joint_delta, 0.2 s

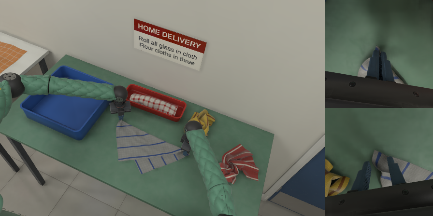R joints 79 48 -91 87 83 -80 -50, 865 -339 880, 0 0 -100, -100 0 0, 34. L joints 84 29 -99 85 85 -78 -83, 867 88 882, 0 0 -100, 65 -76 0, 2. Torso joints 716. Camera 115 -472 2140, 58 24 -78, 47 -88 8

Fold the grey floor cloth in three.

R501500500501500499500508 L500500500500500500500501
